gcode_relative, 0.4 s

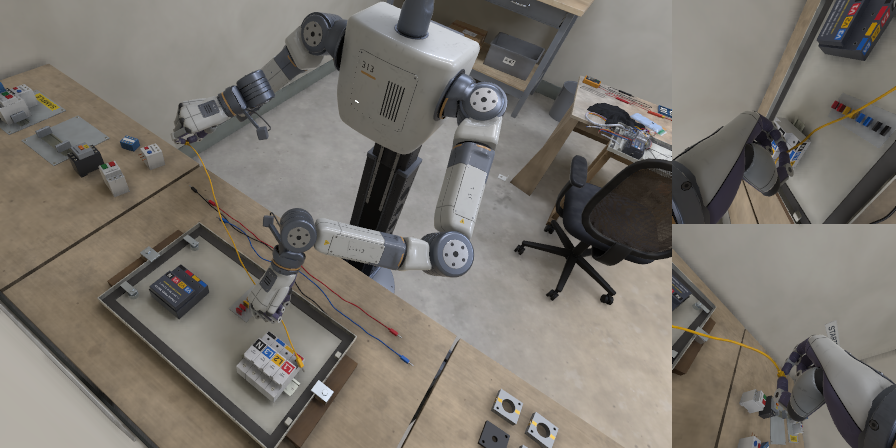R 474 -326 273, 26 -51 -82, 92 -12 37, 0, tips 18 36 107, 19 55 109, 6 45 62, -10 43 56, -22 42 51. L 617 104 128, -8 32 -94, -95 26 17, 0, tips 18 -38 106, 20 -49 107, 7 -45 62, -10 -43 56, -22 -42 51. Base. Camera 938 361 942, -58 -29 -76, -58 80 14

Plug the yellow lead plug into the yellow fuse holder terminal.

T1 G91 G1 X4.6 Y3.6 Z-3.1
T2 G91 G1 X-18.4 Y24.2 Z37.0 A-0.6 B-4.8 C7.7 S0.0
